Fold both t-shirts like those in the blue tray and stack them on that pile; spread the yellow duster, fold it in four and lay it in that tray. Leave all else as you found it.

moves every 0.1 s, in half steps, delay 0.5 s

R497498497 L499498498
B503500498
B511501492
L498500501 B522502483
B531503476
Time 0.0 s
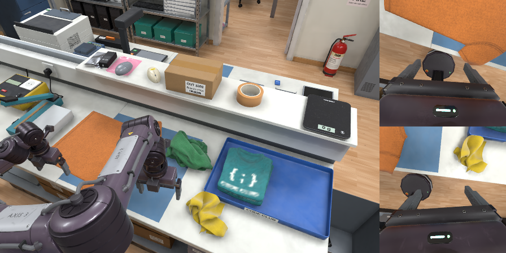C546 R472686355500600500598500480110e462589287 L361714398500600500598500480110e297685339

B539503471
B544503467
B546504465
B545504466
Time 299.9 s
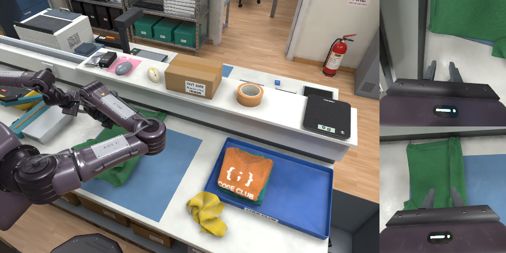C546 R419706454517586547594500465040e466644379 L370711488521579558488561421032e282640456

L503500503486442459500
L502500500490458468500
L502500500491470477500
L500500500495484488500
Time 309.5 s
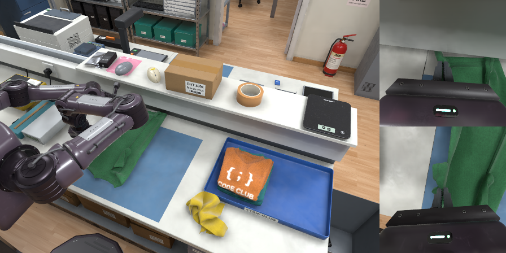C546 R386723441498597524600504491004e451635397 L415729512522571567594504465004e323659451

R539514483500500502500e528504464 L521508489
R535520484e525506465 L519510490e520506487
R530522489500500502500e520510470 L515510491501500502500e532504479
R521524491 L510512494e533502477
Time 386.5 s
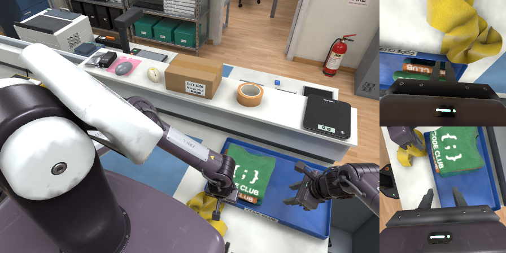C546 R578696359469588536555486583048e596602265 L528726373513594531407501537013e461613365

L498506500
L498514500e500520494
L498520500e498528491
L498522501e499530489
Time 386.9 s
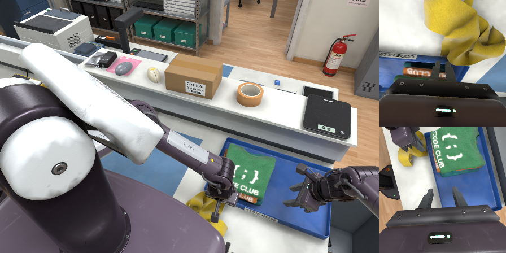C546 R578696358468588536555486583048e596602264 L528728372514594531408500540013e461615365

L498522501e503526488
L498522501e501528488
L498520500e501528488
L498518500502500500503e501524488
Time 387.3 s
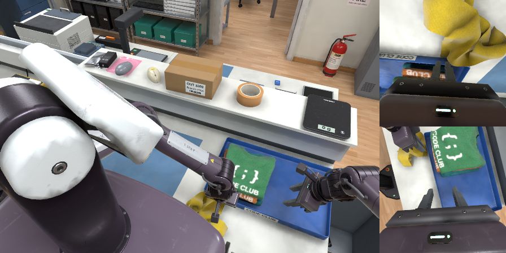C546 R578696358468588536555486583048e596602264 L528730372514594531408500540009e461617364

L498516500502500500503
L498514500500500500503
L498512500500500500495
L496510499e496518491
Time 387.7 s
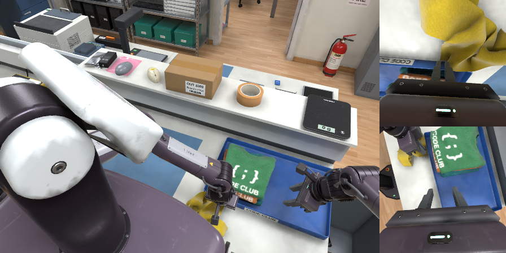C546 R578696358468588536555486583048e596602264 L528734373514594531408500540009e460622363

L497508497e494518492
L496506501e493514494
L496500501e497506497
L492500500500500500517
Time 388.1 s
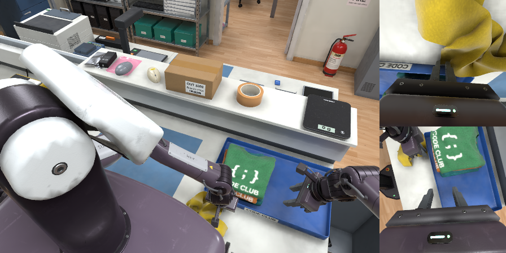C546 R578696358468588536555486583048e596602264 L528739373513594532408499540012e460626361

L489500501
L485500502500500500523
L486500505
L489500503
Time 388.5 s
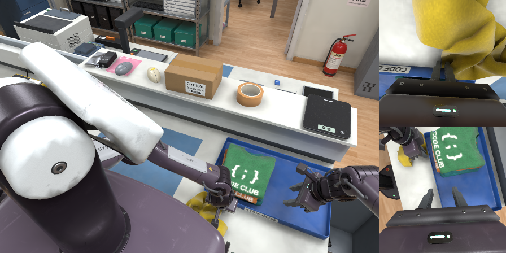C546 R578696358468588536555486583048e596602264 L528741373513594532408499540005e459630360

hold
hold
hold
hold
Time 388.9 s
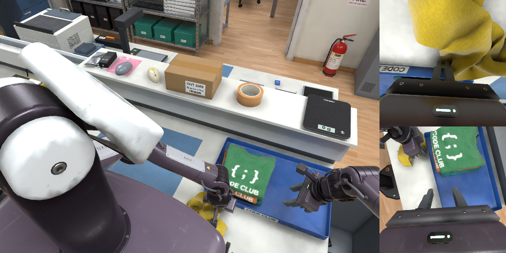C546 R578696358468588536555486583048e596602265 L527741374513594532408499540015e458629361

L496502499
L496504499
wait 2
L496504501498500500495
L494504500498500500491
L491504502
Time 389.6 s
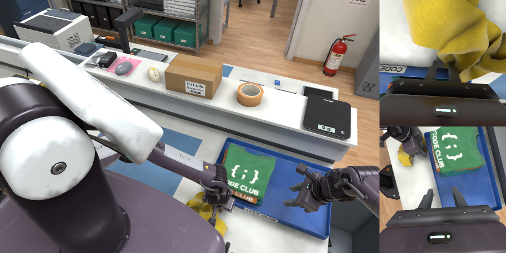C546 R578696358468588536555486583048e596602265 L526741374513594532408499540027e457629361

L491504502500500498487
L494504500
L494504500500500500495
L492506500
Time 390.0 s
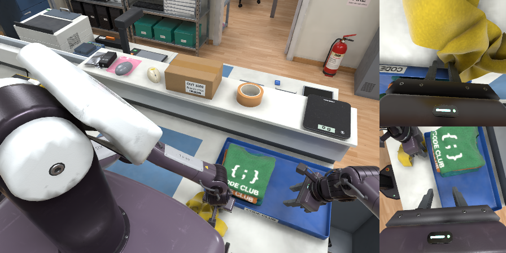C546 R578696358468588536555486583048e596602265 L526741374513594532408499540027e457629361

L494506500500500500495
hold
L492506500
L489506501
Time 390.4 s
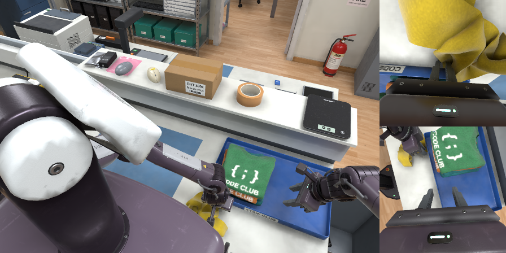C546 R578696358468588536555486583048e596602265 L525741375514594532408500540014e456629362

hold
R496498499
hold
hold
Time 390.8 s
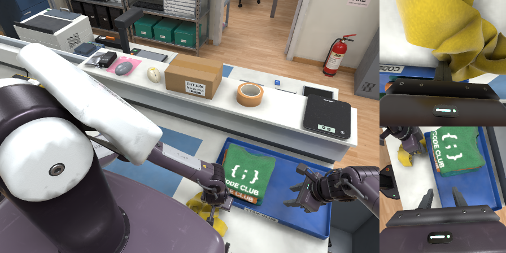C546 R578696358468588536555486583048e596602265 L524741375513594532408499540000e456629362

hold
hold
hold
hold
L496504499
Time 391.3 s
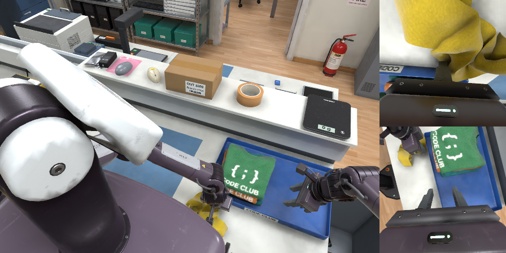C546 R578696358468588536555486583048e596602265 L524741375514594532408500540000e455629363

L501504496
L508504494
L515504491
L519504488
L522502485
L523504483
L525504484
L525502482
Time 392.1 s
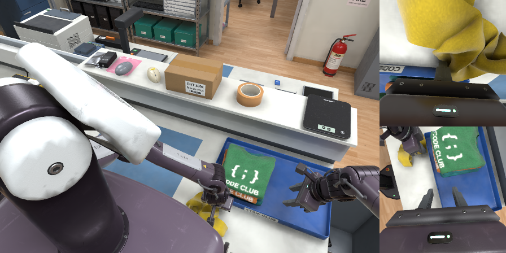C546 R578696358468588536555486583048e596602265 L525741375513594532408499540000e456629362

L525502484
L522502485
L516502486e510516478
L509502490
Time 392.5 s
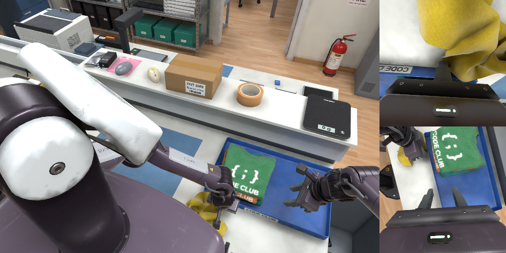C546 R578696358468588536555486583048e596602265 L530741373513594532408499540000e460630358

L501498494499500498509
L500490494
L497482497500500500516
L496478499
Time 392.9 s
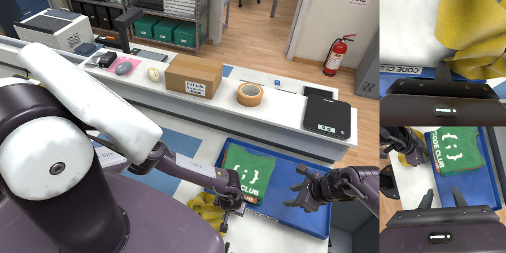C546 R578696358468588536555486583048e596602265 L535741370513594532408499540000e465632354

L494478500500500500518
L487482501
L483484504500500500506
L482486506
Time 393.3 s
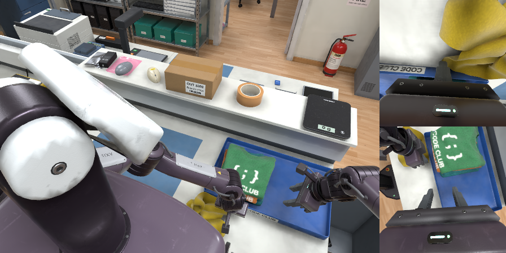C546 R578696358468588536555486583048e596602265 L537740369514594531408500540000e464633353

L483490504
hold
L494498499
hold
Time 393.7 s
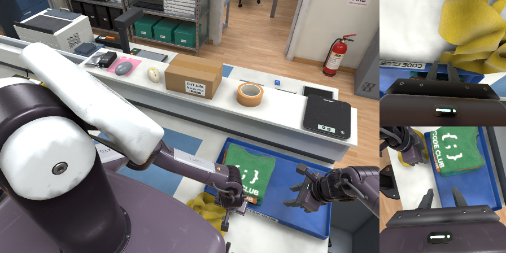C546 R578696358468588536555486583048e596602264 L535736369513594531408500540030e463630356

hold
L496504501
L493510504
L491514504
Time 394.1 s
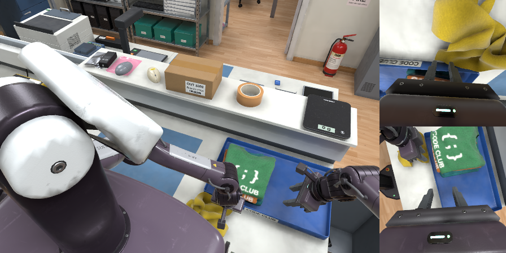C546 R578696358468588536555486583048e596602264 L533735370513594531408500540030e460629359

L491516502500500498500
L493516502
L495514503
L496510499
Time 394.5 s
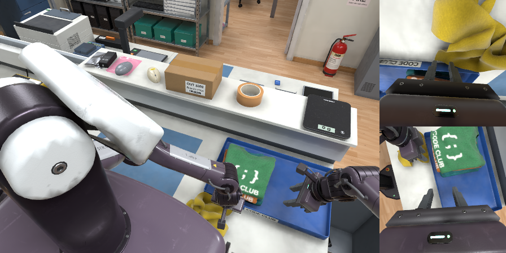C546 R578696358468588536555486583048e596602264 L533735370513594532408499540030e460629359

L497508497
L496508499
L496506499
hold
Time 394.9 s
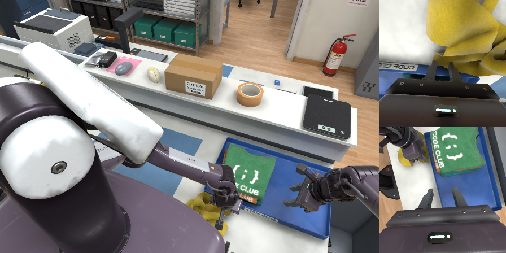C546 R578696358468588536555486583048e596602264 L532739371514594532408500540030e460631359

hold
hold
L496502499498500500492
L494502500498500500490
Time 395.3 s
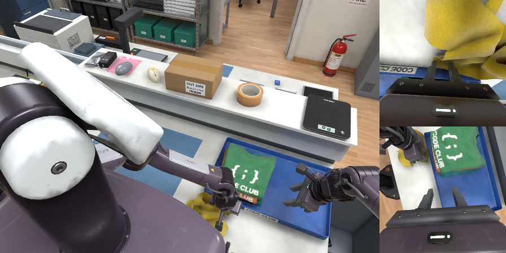C546 R578696358468588536555486583048e596602264 L532741371514594532408500540030e460632357

hold
L492502500500500500490
L492502500500500500492
L491502502500500500491
hold
